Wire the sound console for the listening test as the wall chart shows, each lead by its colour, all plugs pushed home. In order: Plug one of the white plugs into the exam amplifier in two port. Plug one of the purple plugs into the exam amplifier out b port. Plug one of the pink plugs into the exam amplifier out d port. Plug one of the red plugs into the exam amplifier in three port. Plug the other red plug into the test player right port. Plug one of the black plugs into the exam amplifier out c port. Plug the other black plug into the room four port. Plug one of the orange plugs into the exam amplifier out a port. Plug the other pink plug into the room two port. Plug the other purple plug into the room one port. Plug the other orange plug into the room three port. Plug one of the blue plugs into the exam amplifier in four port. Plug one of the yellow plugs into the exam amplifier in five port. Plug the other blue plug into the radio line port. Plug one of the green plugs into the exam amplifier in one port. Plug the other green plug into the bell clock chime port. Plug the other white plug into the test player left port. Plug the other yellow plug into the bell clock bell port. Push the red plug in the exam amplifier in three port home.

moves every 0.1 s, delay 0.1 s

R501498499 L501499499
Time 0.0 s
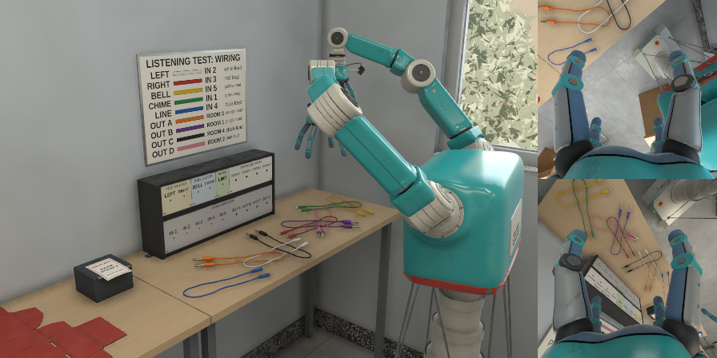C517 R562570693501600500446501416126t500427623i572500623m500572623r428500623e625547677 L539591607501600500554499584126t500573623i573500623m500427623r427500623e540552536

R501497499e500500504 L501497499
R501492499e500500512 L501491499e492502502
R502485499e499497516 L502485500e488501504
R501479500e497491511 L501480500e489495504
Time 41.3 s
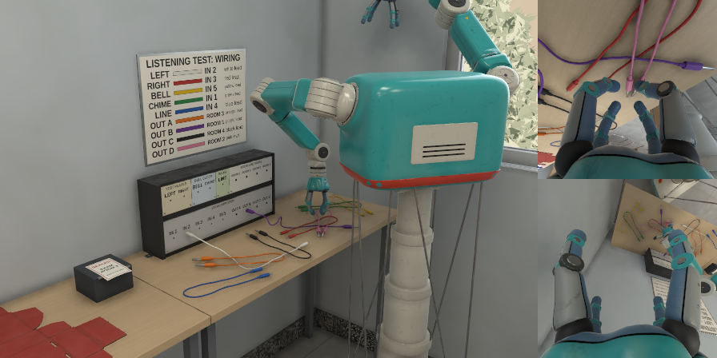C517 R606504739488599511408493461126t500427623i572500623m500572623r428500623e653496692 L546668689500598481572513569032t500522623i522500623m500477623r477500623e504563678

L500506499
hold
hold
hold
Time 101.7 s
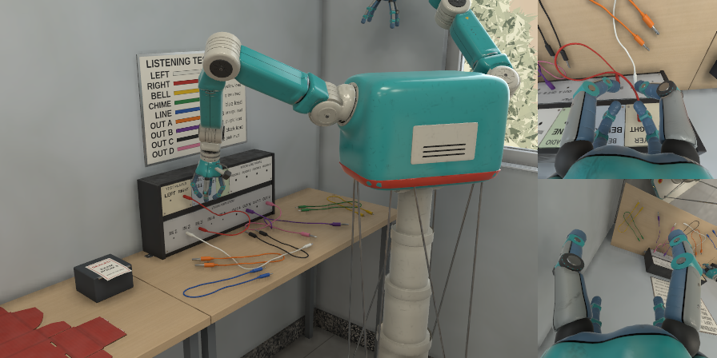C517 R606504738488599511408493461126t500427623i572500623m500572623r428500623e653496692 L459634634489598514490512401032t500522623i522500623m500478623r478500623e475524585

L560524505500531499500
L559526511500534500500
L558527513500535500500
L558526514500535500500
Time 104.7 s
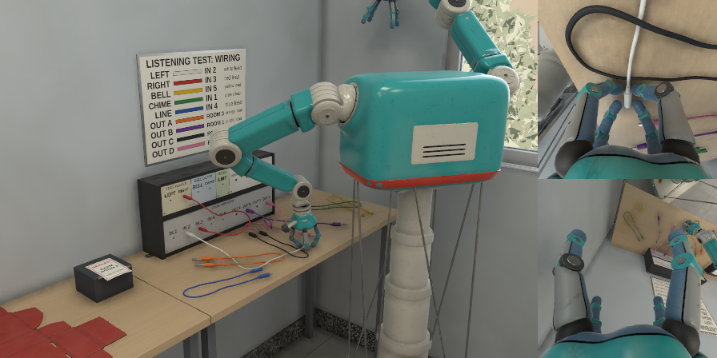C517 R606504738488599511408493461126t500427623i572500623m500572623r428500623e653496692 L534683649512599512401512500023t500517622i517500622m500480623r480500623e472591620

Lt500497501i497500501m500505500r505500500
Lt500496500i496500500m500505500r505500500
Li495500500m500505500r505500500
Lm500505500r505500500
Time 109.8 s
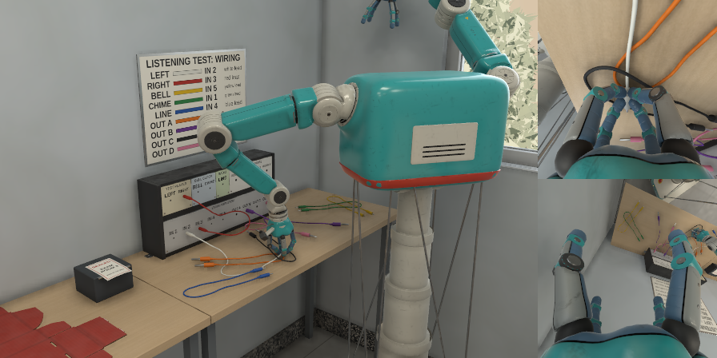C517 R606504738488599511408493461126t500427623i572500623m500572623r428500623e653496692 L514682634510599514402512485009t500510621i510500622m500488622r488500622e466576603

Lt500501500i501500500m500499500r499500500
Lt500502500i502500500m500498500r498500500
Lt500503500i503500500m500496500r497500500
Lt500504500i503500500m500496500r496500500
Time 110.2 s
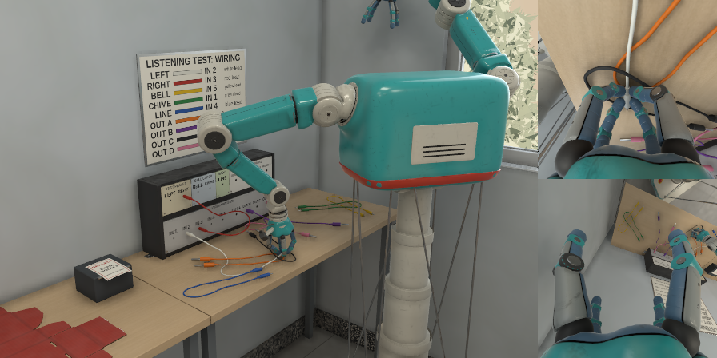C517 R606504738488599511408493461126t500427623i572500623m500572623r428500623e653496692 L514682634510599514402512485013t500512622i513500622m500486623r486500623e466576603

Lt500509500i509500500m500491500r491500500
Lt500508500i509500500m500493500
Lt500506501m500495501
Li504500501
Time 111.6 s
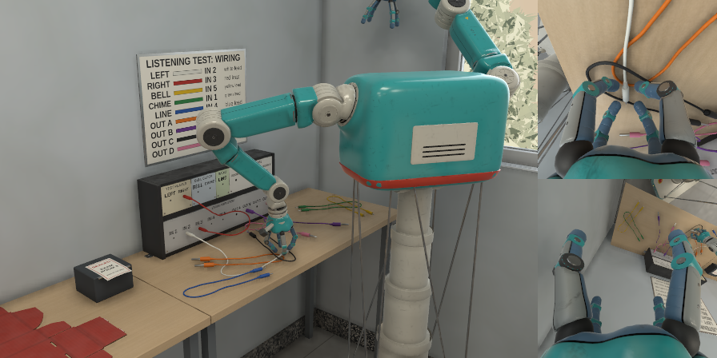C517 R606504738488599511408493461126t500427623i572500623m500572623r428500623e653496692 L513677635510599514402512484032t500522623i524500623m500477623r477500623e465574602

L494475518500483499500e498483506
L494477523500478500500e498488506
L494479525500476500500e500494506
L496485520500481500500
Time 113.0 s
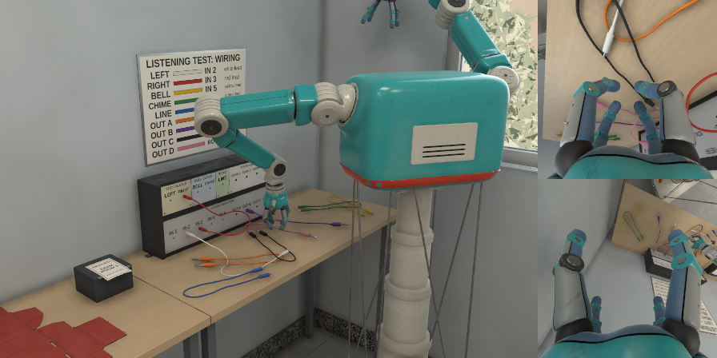C517 R606504738488599511408493461126t500427623i572500623m500572623r428500623e653496692 L509663650502598517421512440032t500522623i523500623m500477623r477500623e464565606

L488500539501466500500
L487505543500462500500
L489513539500466500500
L492521529501475500500
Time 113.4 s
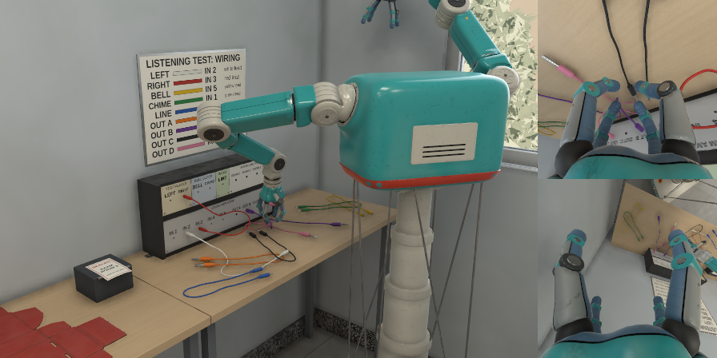C517 R606504738488599511408493461126t500427623i572500623m500572623r428500623e653496692 L504663665494598517457513411032t500522623i523500623m500478623r477500623e465572613

L495522516501485500500
L498515506
L500508501e502504504
L500503499500500500500
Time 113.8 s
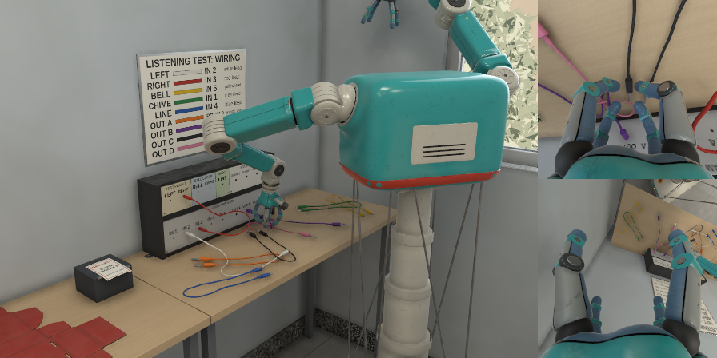C517 R606504739488599511408493461126t500427623i572500623m500572623r428500623e653496692 L501672674490598516481513403032t500522623i523500623m500478623r477500623e468582619

L500499499
hold
hold
hold
L499502500500499501500
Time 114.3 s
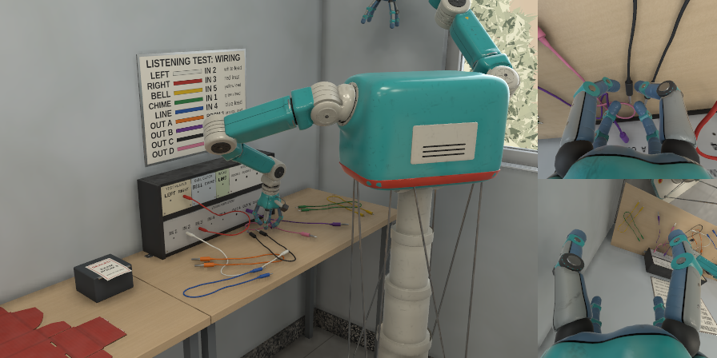C517 R606504738488599511408493461126t500427623i572500623m500572623r428500623e654496692 L501673674490598516481513403032t500522623i523500623m500478623r477500623e468582619

L498507501500498501500
L498514502500497500500
L498519503501496500500
L498518501
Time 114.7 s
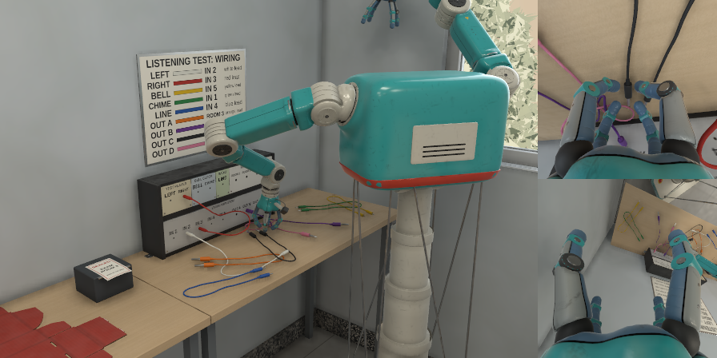C517 R606504739488599511408493461126t500427623i572500623m500572623r428500623e654496692 L500676674489598515483513402032t500522623i523500623m500478623r477500623e469584620

L500513500
L500507500
L500504499
L500504499t500501501
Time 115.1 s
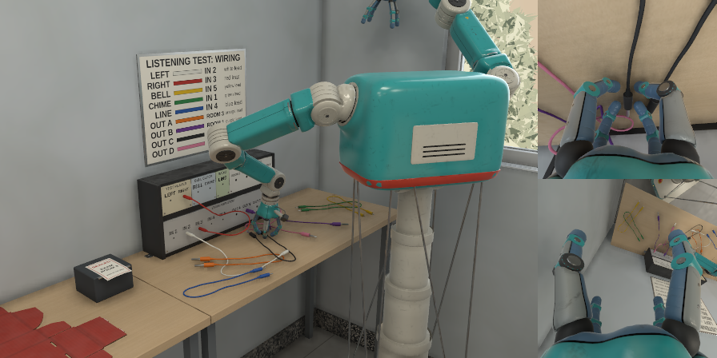C517 R606504738488599511408493461126t500427623i572500623m500572623r428500623e654496692 L500682675488598516486514402031t500522622i522500623m500478623r477500623e471588620

Lt500502501
hold
Li501500501
Lt500499502i497500501m500505500r504500501
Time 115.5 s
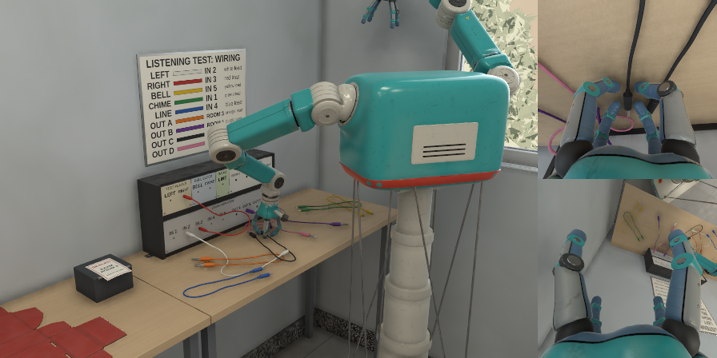C517 R606504738488599511408493461126t500427623i572500623m500572623r428500623e654496692 L500682675488598515486514402030t500521622i522500623m500478623r477500623e471588621

L501502498t500497501i496500501r504500500
L501501498m500506500r505500500
L501501498500500500500t500496501i495500500m500506500r506500500
Lt500496501i495500500m500506500r505500500
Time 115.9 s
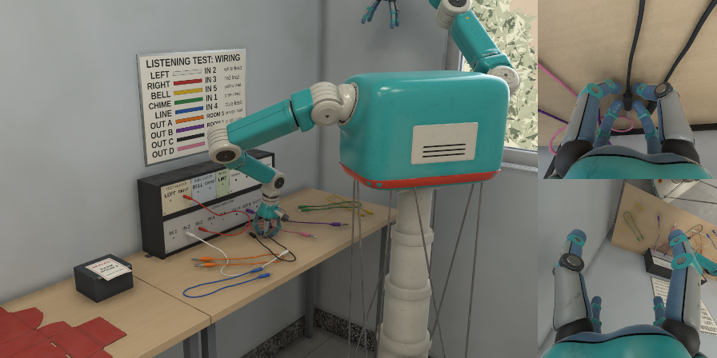C517 R606504738488599511408493461126t500427623i572500623m500572623r428500623e654496692 L500682675488598515486514402022t500518623i518500623m500482624r481500623e471588620

Lt500496501i495500500m500506500r505500500
Lt500495500i495500500m500501499r501500499
Lt500495500i495500500r500500499
Lt500499500i494500500
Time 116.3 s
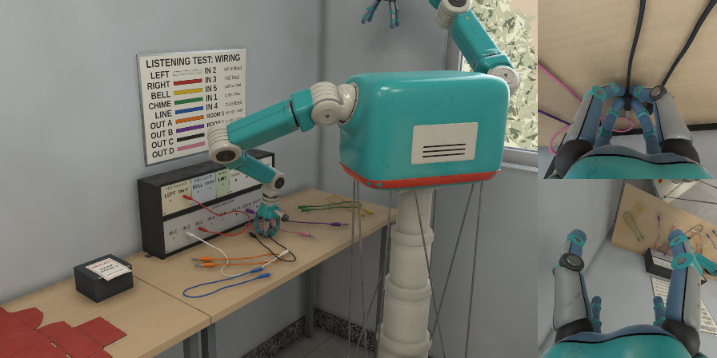C517 R606504738488599511408493461126t500427623i572500623m500572623r428500623e654496692 L500682674488598515486513402015t500513624i513500623m500485624r483500624e471588620

Lt500499499i498500499m500503499r502500499
Lt500489493i484500490m500519490r518500491
Lt500478486i471500477m500532478r531500479
Lt500472479i463500466m500539467r538500468
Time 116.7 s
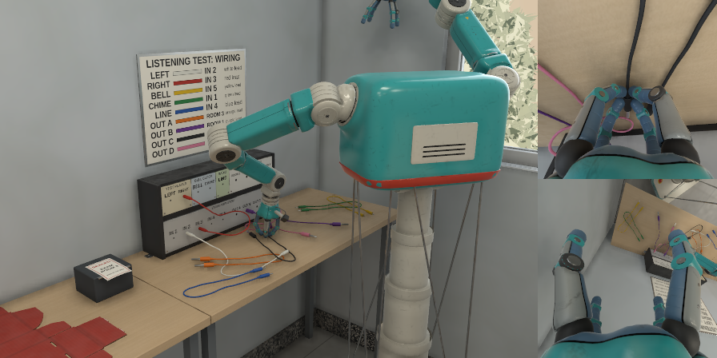C517 R606504738488599511408493461126t500427623i572500623m500572623r428500623e654496692 L500683675488598515486514402011t500511622i510500623m500486623r485500623e471589620

Li465500467m500538467
L500499500i467500469
L500497500t500478483i468500470
L500493500
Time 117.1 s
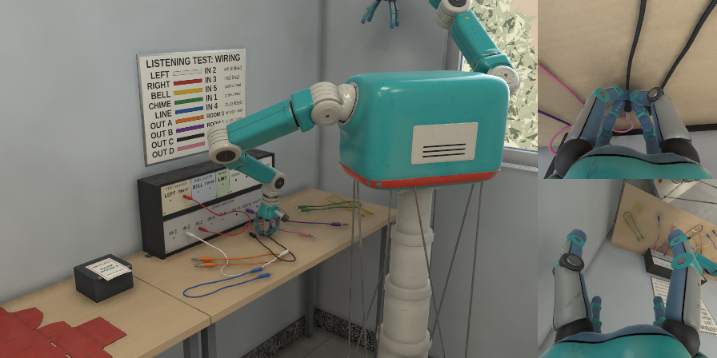C517 R606504738488599511408493461126t500427623i572500623m500572623r428500623e654496692 L500683675488598515486514402006t500506620i507500621m500487623r485500623e471589620

L500483500t500480485i470500474m500535471r535500472
L500474500t500485490i476500482m500529479r529500480
L499475501
L499481501
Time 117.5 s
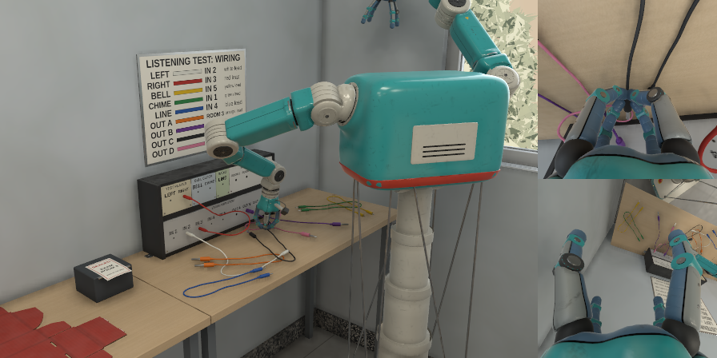C517 R606504739488599511408493461126t500427623i572500623m500572623r428500623e654496692 L500676675488598515486514402007t500506620i507500621m500487623r485500623e469585620

L500490500i476500481
L500496500
hold
hold
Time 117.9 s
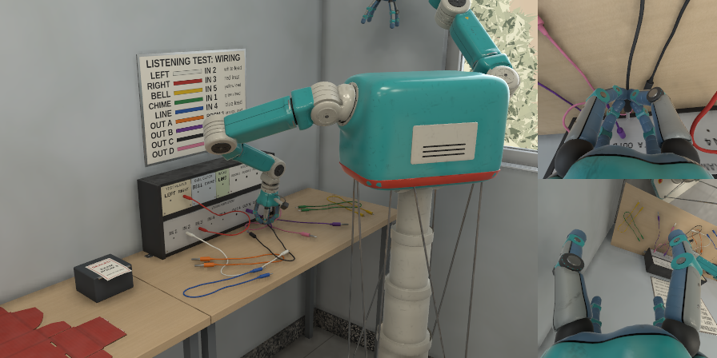C517 R606504739488599511408493461126t500427623i572500623m500572623r428500623e654496692 L500672675488598515486514402007t500507620i507500621m500487623r485500623e468582619

L507497496500499500500
L517494493501498501500
L531490489502496501500
L541486490503494502500
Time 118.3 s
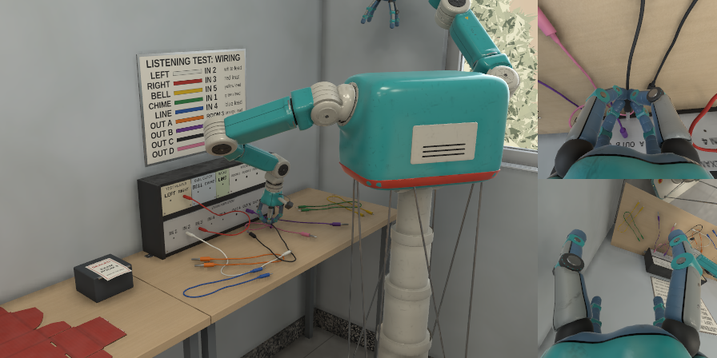C517 R606504739488599511408493461126t500427623i572500623m500572623r428500623e654496692 L505670673487598516488514402007t500507620i507500621m500487623r485500623e468583619

L533485512504491504500e512519523
L518489538504489505500
L504500550504490504500
L495509550504491503500
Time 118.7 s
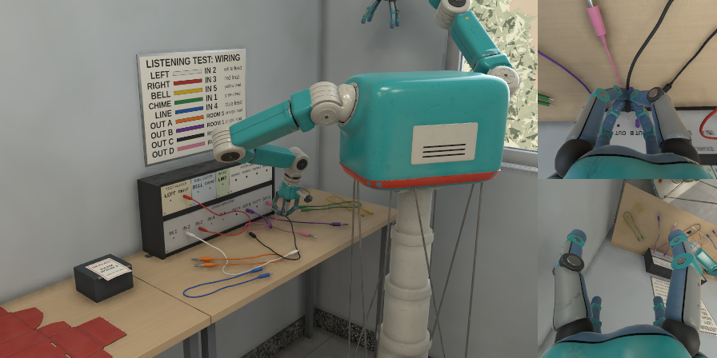C517 R606504738488599512408493461126t500427623i572500623m500572623r428500623e653496692 L516666680480596519499519402007t500507620i507500621m500487623r485500623e473590628

L488510537t500483488i474500479m500531477r531500478
L485507522501498501500t500481486i471500475m500534473r534500474
L488504512t500482487i472500477m500533475r533500476
L493502506t500485490i476500481m500529479r529500480
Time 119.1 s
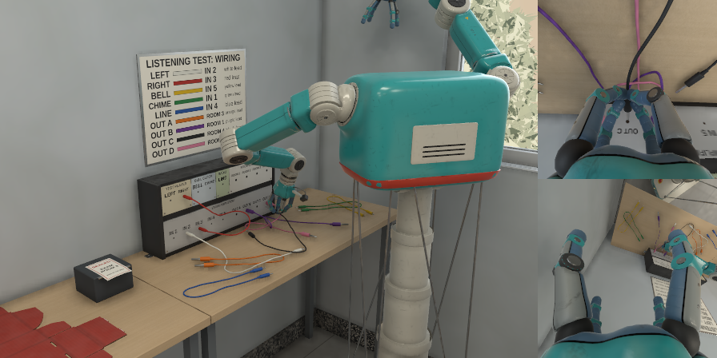C517 R606504738488599511408493461126t500427623i572500623m500572623r428500623e653496692 L510670697475595520507523403007t500506620i507500621m500487623r485500623e478594636

L497501502
hold
L500499499
hold
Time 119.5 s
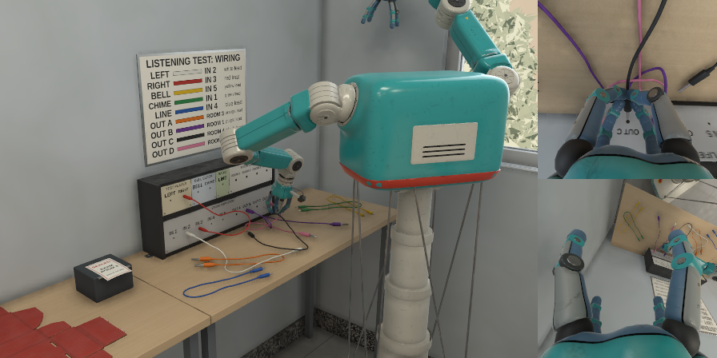C517 R606504739488599511408493461126t500427623i572500623m500572623r428500623e653496692 L509671698475595520506523403007t500507620i507500621m500487623r485500623e479594637

L500498500
L497498501499501498500
L492497504497502496500
L488495507495504494500
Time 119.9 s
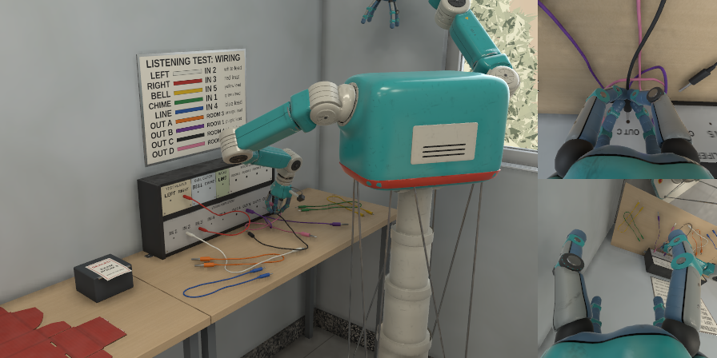C517 R606504739488599511408493461126t500427623i572500623m500572623r428500623e653496692 L508671698477595519506521402007t500507620i507500621m500487623r485500623e478594637

L486494509494504493500
L487495509496503495500
L490498507498501498500
L492498506
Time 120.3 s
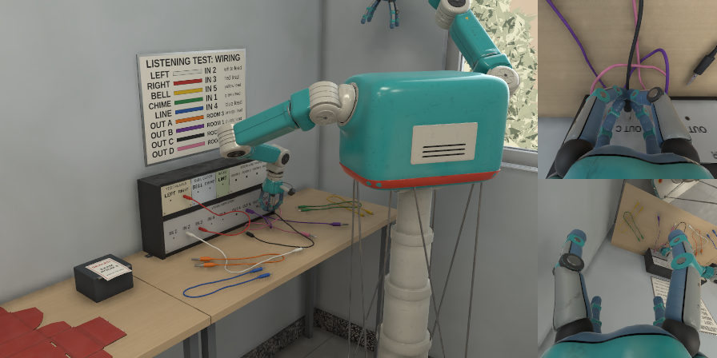C517 R606504739488599511408493461126t500427623i572500623m500572623r428500623e653496692 L503670702486598513503514401007t500507620i507500621m500487623r485500623e477590638

L495498505t500483489i474500479m500531477r531500478
L497497503t500481486i471500475m500534472r534500473
Lt500479483i469500471m500537468r536500469
Lt500478482i467500469m500538466r538500467
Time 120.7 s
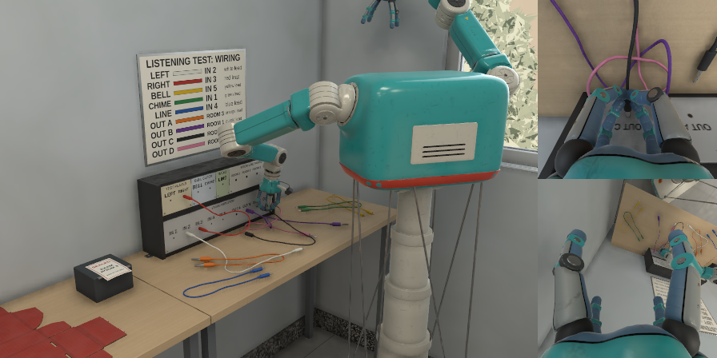C517 R606504739488599511408493461126t500427623i572500623m500572623r428500623e653496692 L501670704486598512503513401007t500506620i507500621m500487623r485500623e477590639

hold
L499498500t500480485i470500473m500535470r535500471
L498498502i471500474m500535471r535500472
L496498504i470500473r535500471
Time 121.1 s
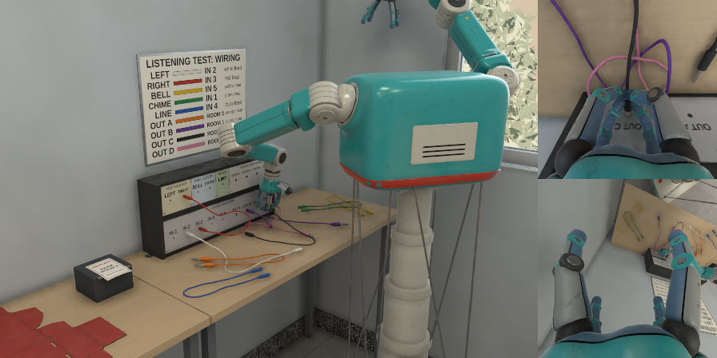C517 R606504739488599511408493461126t500427623i572500623m500572623r428500623e653496692 L501670704486598513503513401007t500506620i507500621m500487623r485500623e477590639

L493498506t500478482i468500469m500538466r537500467
L490497509
L490498509
L487497511502500502500
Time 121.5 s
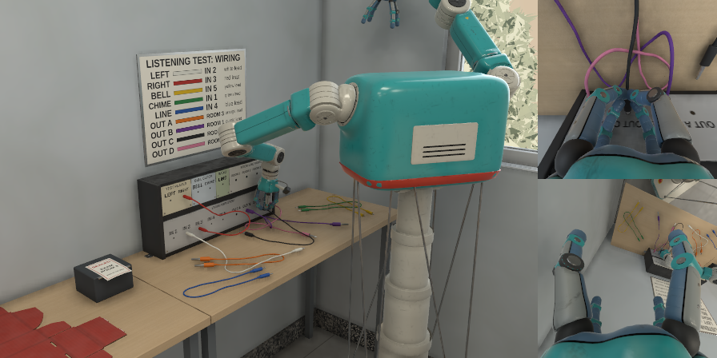C517 R606504738488599512408493461126t500427623i572500623m500572623r428500623e653496692 L499670705487598512503512401007t500506620i507500621m500487623r485500623e477590639

L486498512503500503500
L488499511503500503500e500496504
L492498508503500503500
hold
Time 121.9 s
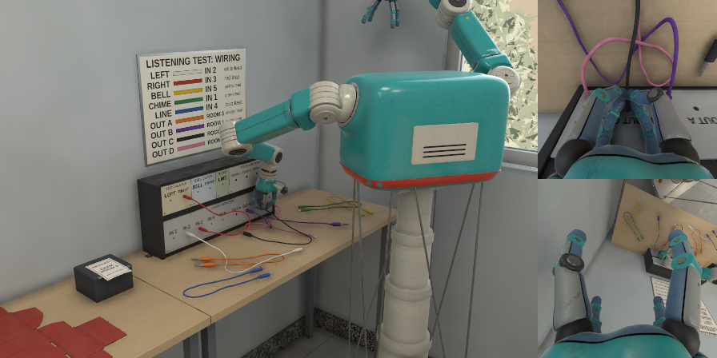C517 R607504738488599512408493461126t500427623i572500623m500572623r428500623e653496692 L497670707485598513503514401006t500506620i507500621m500487623r485500623e478589641

hold
L496498504501500501500t500478483i468500470
L499499500t500484488i474500478m500531475r532500476
L500499499501500500500t500498498i492500494m500515491r515500491
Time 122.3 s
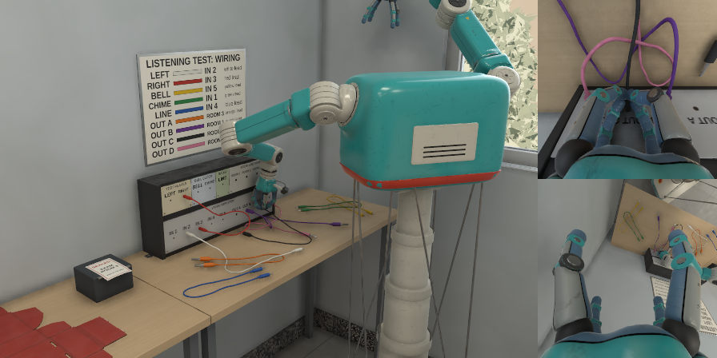C517 R607504738488599512408493461126t500427623i572500623m500572623r428500623e653496692 L497670707485598513503514401006t500506620i507500621m500487623r485500623e478589641

Lt500509502i508500501m500499499r500500499
Lt500511503i511500502m500496500r498500500
Lt500512504i512500503m500496500r498500500
L501500499t500509503i510500503m500496500r498500500
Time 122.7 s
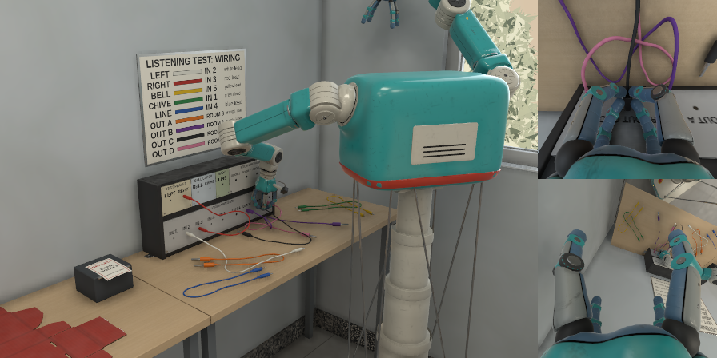C517 R606504738488599511408493461126t500427623i572500623m500572623r428500623e653496692 L497670707485598514503515401017t500514622i513500622m500485623r484500623e477589640

L501498499t500507501i508500501m500491500r493500500
L503495497m500494500r492500500
L504489493t500502499
L505481486i501500500m500499500r498500500
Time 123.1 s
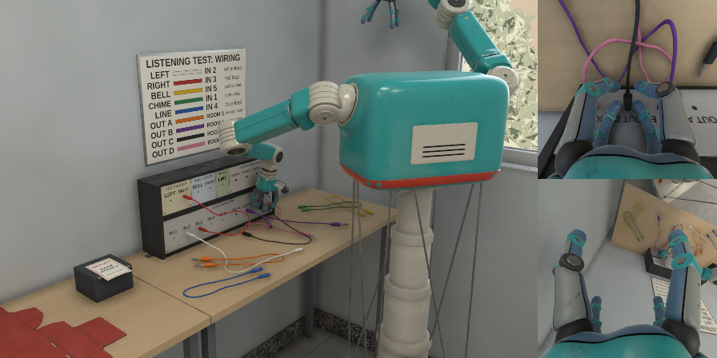C517 R606505739488599511408493461126t500427623i572500623m500572623r428500623e653496692 L498669706485598514503515401032t500522624i522500623m500478623r478500623e477588640

L499479474
L488486460499499500500
L478496449499498500500r501500500
L474504446
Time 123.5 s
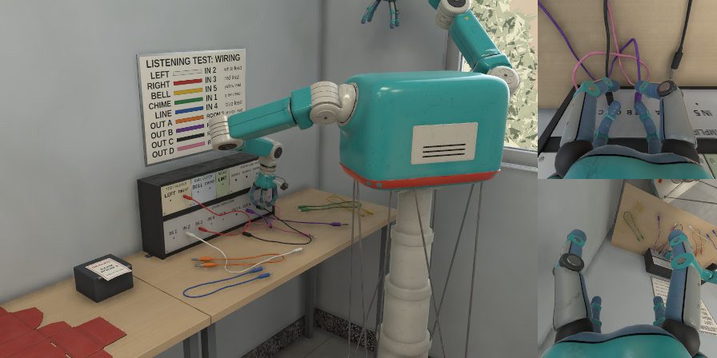C517 R606505739488599511408493461126t500427623i572500623m500572623r428500623e653496692 L497662696485598514503514401032t500522623i523500623m500477623r477500623e471583631

L477511451500499499500
L483520464499499499500
L490523478499499500500
L495518490
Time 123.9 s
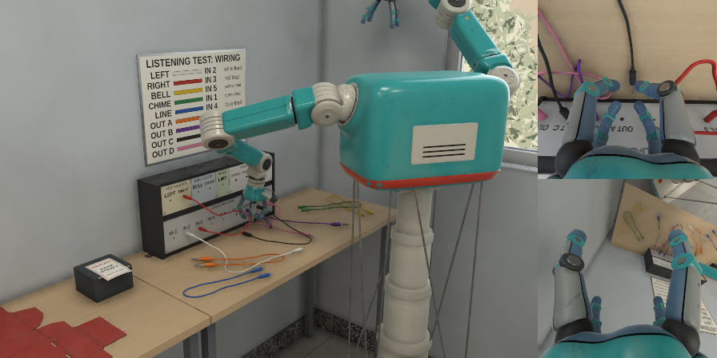C517 R606504738488599511408493461126t500427623i572500623m500572623r428500623e653496692 L487669675485598512505513401032t500522623i523500623m500477623r477500623e466577615

L499511497
hold
hold
hold
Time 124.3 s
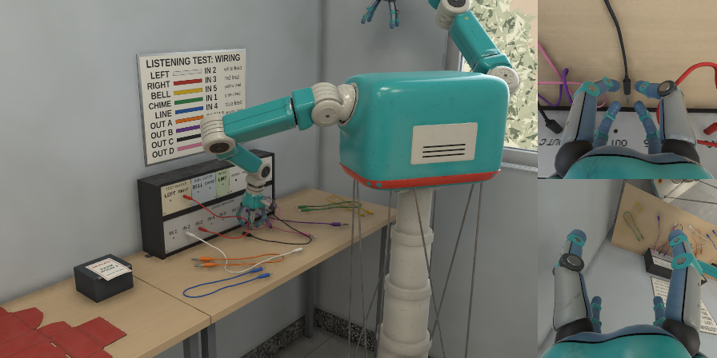C517 R606504738488599511408493461126t500427623i572500623m500572623r428500623e653496692 L486673673485598512506513401032t500522623i523500623m500477623r477500623e467580614

L500503501500499500500
L500507502501498500500
L499514501501498499500
L499519501500498499500
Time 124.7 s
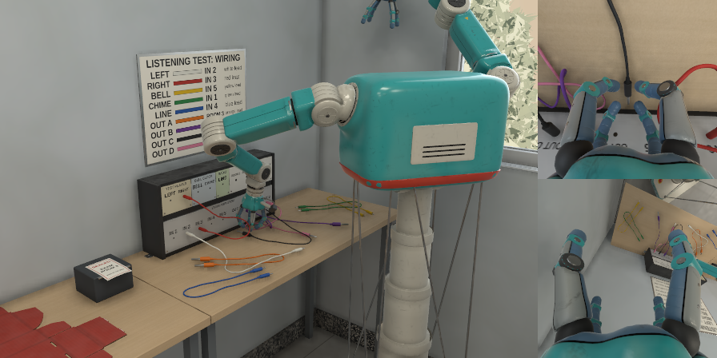C517 R606504739488599511408493461126t500427623i572500623m500572623r428500623e653496692 L486676674485598513508514401032t500522623i523500623m500477623r477500623e467582615

L500517501500498500500e505512506
L500512500e503507505
L500507500
L500504499
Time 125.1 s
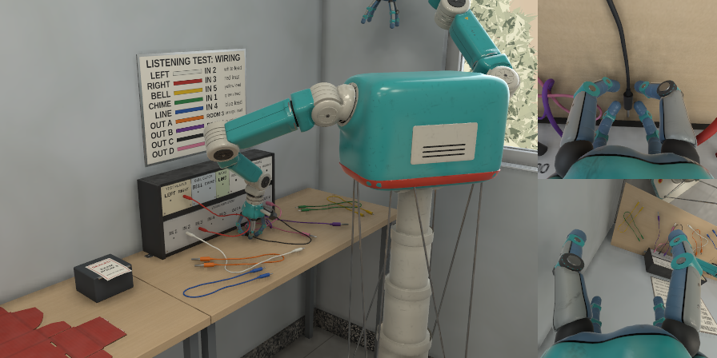C517 R606504739488599511408493461126t500427623i572500623m500572623r428500623e653496692 L486682674485598512510514401031t500522623i522500623m500477623r477500623e469586616

Lt500501501
hold
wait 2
L501503499t500498501i497500500m500504500r504500500
L502502498499500501500t500497501i496500500m500505500r505500500
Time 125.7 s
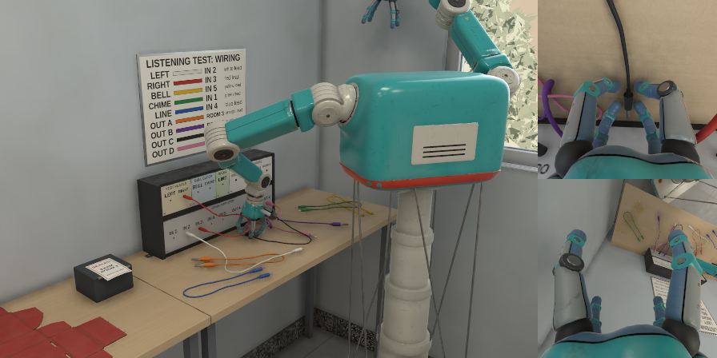C517 R606504738488599511408493461126t500427623i572500623m500572623r428500623e653496692 L486682674485598512510514401031t500521622i522500623m500477623r477500623e469586617

Lt500497501i496500500r505500500
Lt500496501i496500501m500505500r505500500
Lt500496501i496500501m500505500r505500500
Lt500496500i496500500m500505500r505500500
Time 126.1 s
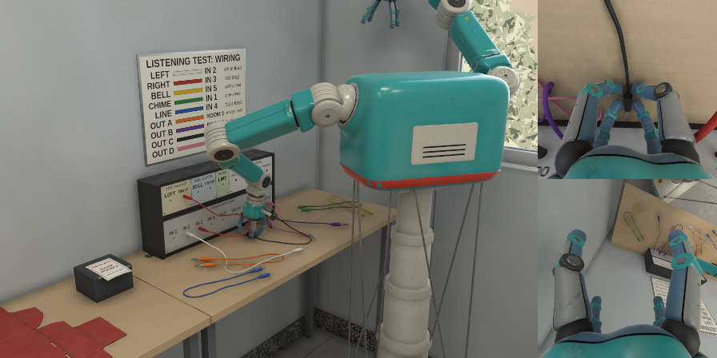C517 R606504738488599511408493461126t500427623i572500623m500572623r428500623e653496692 L486682674484598511510512401022t500517623i518500623m500482623r482500623e469587617

Lt500495500i495500500m500505500r501500500
Lt500495500i495500500m500500499
Li495500500
Lt500501500i497500500
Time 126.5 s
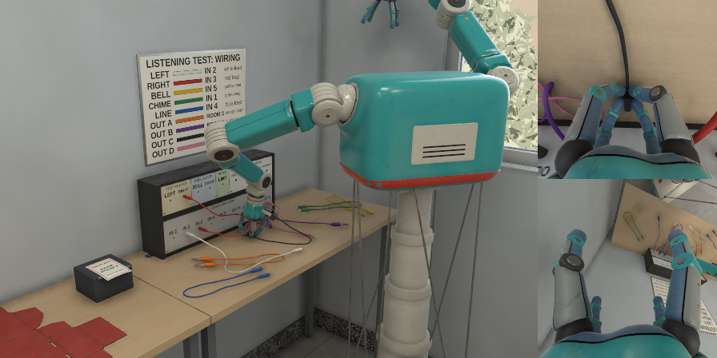C517 R606504738488599511408493461126t500427623i572500623m500572623r428500623e653496692 L486683674484598511510513401014t500512623i513500623m500484624r484500624e469587617

Lt500490494i485500491m500519491r518500491
Lt500480486i471500478m500532479r531500479
Lt500473479i464500466m500539468r539500467
hold
